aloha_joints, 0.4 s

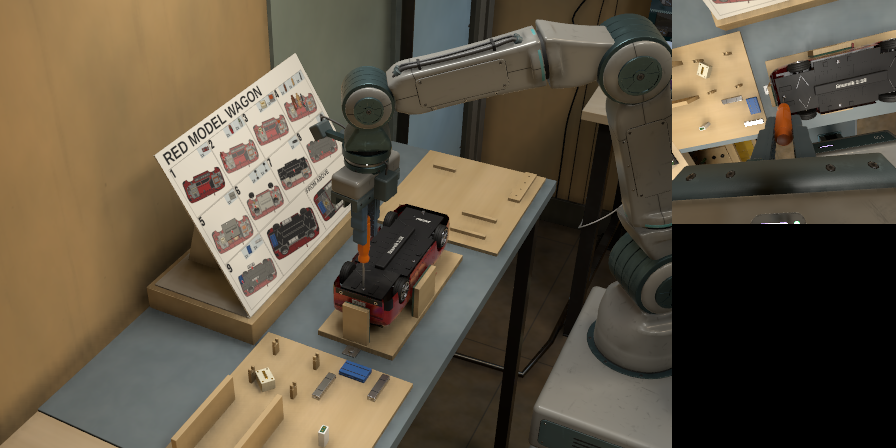R joints -42 11 -12 93 2 75 37, 452 240 212, 1 0 -100, -12 -99 0, 17. Torso joints 368. Camera -48 1219 983, 40 -72 -57, -88 -48 -2
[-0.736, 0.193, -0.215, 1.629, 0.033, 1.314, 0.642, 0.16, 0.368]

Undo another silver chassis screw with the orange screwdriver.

[-0.631, 0.191, -0.096, 1.636, 0.010, 1.306, -0.334, 0.00, 0.368]
